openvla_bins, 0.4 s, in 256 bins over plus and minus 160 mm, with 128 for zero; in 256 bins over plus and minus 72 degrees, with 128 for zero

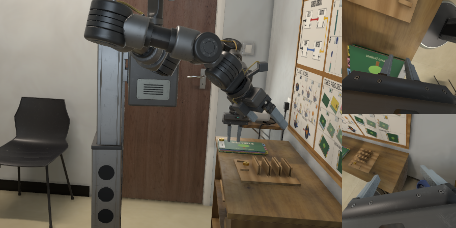R 266 18 1081, 64 62 45, 47 14 -87, 110. L 285 114 1783, -6 97 22, -100 -5 -4, 32. Base. Camera 544, 5 -98 -21

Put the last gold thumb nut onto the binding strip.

128 128 128 128 128 128 255 144 159 51 130 76 116 81 128 128 128
